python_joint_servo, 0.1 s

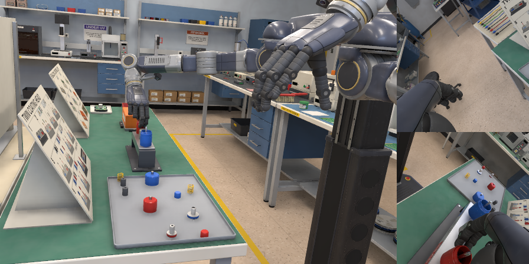R joints 57 82 -89 33 117 -103 -119, 477 -461 977, -1 0 -100, -13 99 0, 26, tips 15 24 124, 24 65 125, 6 65 125, -10 40 62, -21 39 56. L joints 94 89 -45 112 95 -97 18, 362 380 1226, 0 0 -100, -100 0 0, 96, tips 15 12 123, 21 -106 124, 4 -106 125, -13 -107 122, -28 -104 102. Torso joints 639. Base. Camera 663 867 1314, -29 -92 -26, -96 28 8
right.servo_j([0.996, 1.429, -1.559, 0.579, 2.038, -1.797, -2.083])
right.gripper.move(0.026)
right.move_thumb(0.015, 0.024, 0.124)
right.move_index(0.024, 0.065, 0.125)
right.move_middle(0.006, 0.065, 0.125)
right.move_ring(-0.010, 0.040, 0.062)
right.move_little(-0.021, 0.039, 0.056)
left.servo_j([1.637, 1.555, -0.784, 1.948, 1.650, -1.694, 0.317])
left.gripper.move(0.096)
left.move_thumb(0.015, 0.012, 0.123)
left.move_index(0.021, -0.106, 0.124)
left.move_middle(0.004, -0.106, 0.125)
left.move_ring(-0.013, -0.107, 0.122)
left.move_little(-0.028, -0.104, 0.102)
torso.move(0.639)
base.move(0.000, 0.000, 0.000)

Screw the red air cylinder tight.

right.servo_j([1.139, 1.403, -1.527, 0.770, 2.051, -1.622, -1.796])
right.gripper.move(0.011)
right.move_thumb(0.015, 0.035, 0.122)
right.move_index(0.023, 0.059, 0.123)
right.move_middle(0.006, 0.059, 0.123)
right.move_ring(-0.010, 0.040, 0.059)
right.move_little(-0.021, 0.039, 0.054)
left.servo_j([1.638, 1.554, -0.784, 1.951, 1.650, -1.694, 0.318])
